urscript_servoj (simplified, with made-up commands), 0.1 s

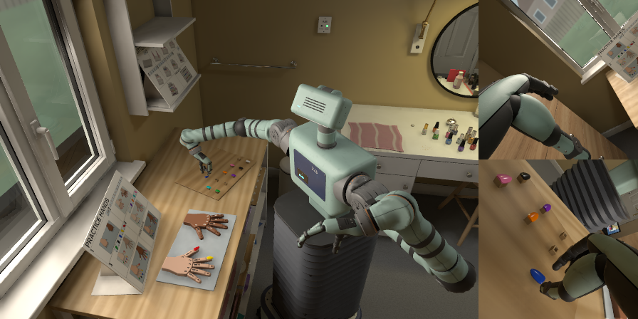R joints 8 70 -2 59 149 -136 -98, 287 -584 824, 12 6 -99, -52 86 -1, 13, tips 13 22 105, 13 57 105, 5 36 63. L joints -3 83 62 123 131 -89 37, 355 362 1250, 38 -18 -91, -82 38 -42, 81, tips 13 10 103, 18 -89 104, 3 -90 105. Torso joints 253. Base. Camera 783 802 1930, -37 -73 -58, -88 47 -3
right: servoj([0.1317, 1.2250, -0.0315, 1.0359, 2.6054, -2.3658, -1.7095])
right: rq_move(215)
right: set_thumb([0.013, 0.022, 0.105])
right: set_index([0.013, 0.057, 0.105])
right: set_middle([0.005, 0.036, 0.063])
left: servoj([-0.0592, 1.4493, 1.0735, 2.1441, 2.2857, -1.5621, 0.6387])
left: rq_move(0)
left: set_thumb([0.013, 0.010, 0.103])
left: set_index([0.018, -0.089, 0.104])
left: set_middle([0.003, -0.090, 0.105])
set_torso([0.253])
set_base([0.000, 0.000, 0.0000])

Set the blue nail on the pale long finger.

right: servoj([0.0984, 1.2075, 0.0195, 1.0277, 2.6046, -2.3366, -1.7497])
right: rq_move(216)
set_base([0.000, 0.000, -0.0002])
